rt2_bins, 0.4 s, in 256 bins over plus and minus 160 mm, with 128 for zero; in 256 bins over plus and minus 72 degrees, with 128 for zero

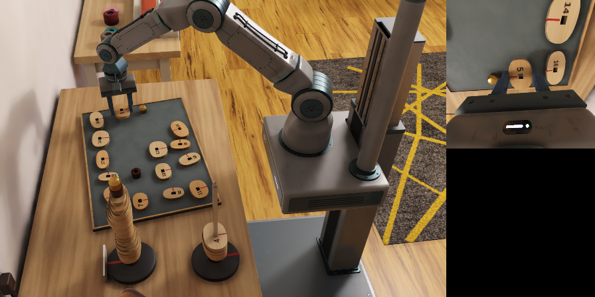R 626 -206 48, 1 1 -100, 98 19 1, 49. Base. Camera 438 1070 1014, -9 -73 -67, -99 11 1

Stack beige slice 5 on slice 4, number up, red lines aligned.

0 102 179 199 128 129 127 152 128 128 128
